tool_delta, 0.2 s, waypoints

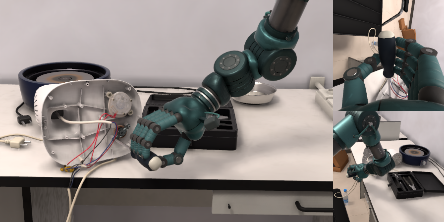R -29 424 955, -71 57 -41, -58 -81 -12, 24, tips 0 -24 145, 35 18 146, 12 19 146, -12 18 146, -35 16 146. Camera 510, 1 33 94, 100 -2 0

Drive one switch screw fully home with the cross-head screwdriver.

R499499500487500500485t500527489i500488496m500485494r500490497l500491497
